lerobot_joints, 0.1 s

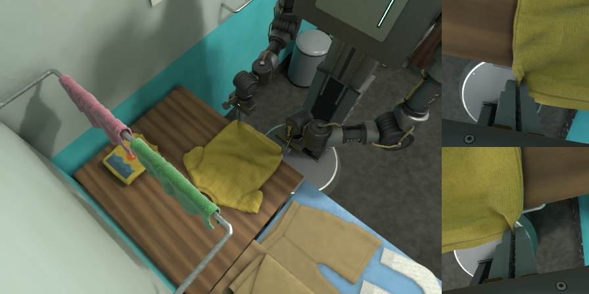R joints -18 2 -15 105 25 -81 -10, 300 -218 801, 9 0 -100, 1 -100 0, 3. L joints 8 6 -50 89 -51 -82 102, 301 23 800, 9 -2 -100, 1 -100 2, 3. Torso joints 940. Base. Camera 854 218 1882, -32 -33 -89, -68 73 -2
{"right_j1.pos": -17.8, "right_j2.pos": 2.3, "right_j3.pos": -15.2, "right_j4.pos": 104.8, "right_j5.pos": 24.9, "right_j6.pos": -80.9, "right_j7.pos": -10.3, "right_grip.pos": 3, "left_j1.pos": 7.9, "left_j2.pos": 6.1, "left_j3.pos": -50.5, "left_j4.pos": 88.5, "left_j5.pos": -50.6, "left_j6.pos": -81.5, "left_j7.pos": 101.6, "left_grip.pos": 2, "t1.pos": 940.4, "forward.pos": 0.0, "left.pos": 0.0, "turn_left.pos": 0.0}

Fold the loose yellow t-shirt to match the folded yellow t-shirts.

{"right_j1.pos": -19.1, "right_j2.pos": 1.5, "right_j3.pos": -14.2, "right_j4.pos": 103.5, "right_j5.pos": 24.3, "right_j6.pos": -80.0, "right_j7.pos": -10.8, "right_grip.pos": 0, "left_j1.pos": 7.0, "left_j2.pos": 5.6, "left_j3.pos": -50.6, "left_j4.pos": 86.9, "left_j5.pos": -50.4, "left_j6.pos": -81.2, "left_j7.pos": 101.2, "left_grip.pos": 0, "t1.pos": 940.5, "forward.pos": 0.0, "left.pos": 0.0, "turn_left.pos": 0.0}
